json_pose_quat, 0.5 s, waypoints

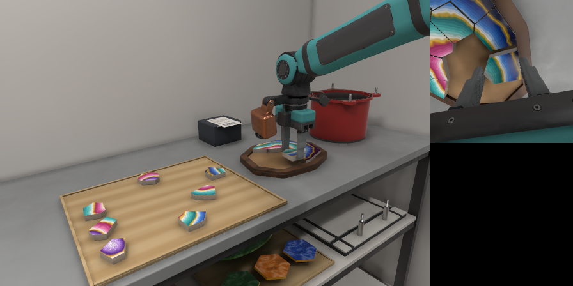R 508 -95 53, 0 0 -100, -98 22 0, 52. Camera 23 556 359, 74 -58 -33, -63 -78 -4
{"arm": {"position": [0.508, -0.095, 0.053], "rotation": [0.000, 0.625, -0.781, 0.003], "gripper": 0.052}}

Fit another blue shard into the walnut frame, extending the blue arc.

{"arm": {"position": [0.507, -0.095, 0.045], "rotation": [0.001, 0.624, -0.781, 0.003], "gripper": 0.042}}
